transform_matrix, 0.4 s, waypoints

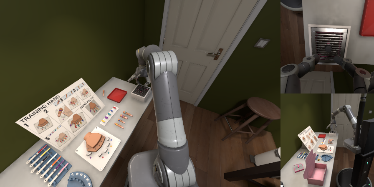R 707 -10 988, 0 0 -100, 62 79 0, 36, tips 0 -31 175, 30 125 156, 0 28 177, -30 125 156. Base. Head -11 46. Camera 19 141 1602, 68 -13 -72, -19 -98 0
matrix: -0.786 0.618 -0.001 0.707 0.618 0.786 -0.001 -0.010 0.000 -0.002 -1.000 0.988; gripper: 0.036; thumb: 0.000 -0.031 0.175; index: 0.030 0.125 0.156; middle: 0.000 0.028 0.177; ring: -0.030 0.125 0.156
base: 0.000 0.000 0.000
head: -0.190 0.809

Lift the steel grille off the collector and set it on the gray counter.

matrix: -0.792 0.611 -0.003 0.699 0.611 0.792 -0.002 0.001 0.001 -0.003 -1.000 0.952; gripper: 0.038; thumb: 0.000 -0.032 0.175; index: 0.030 0.125 0.157; middle: 0.000 0.030 0.178; ring: -0.030 0.125 0.157
